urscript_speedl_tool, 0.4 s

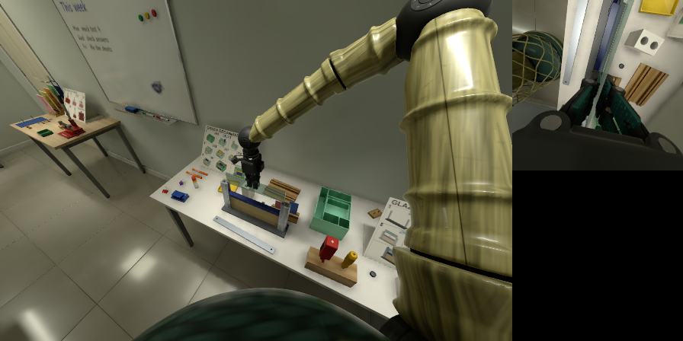R -13 552 533, 4 100 -3, 45 1 89, 6. Base. Camera 826, 0 66 75, 100 0 0

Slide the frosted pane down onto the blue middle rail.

speedl(in_tool([0.007, 0.001, 0.019, 0.00, 0.05, 0.00]), a=5)
rq_move(255)
set_base([0.000, 0.000, 0.000])
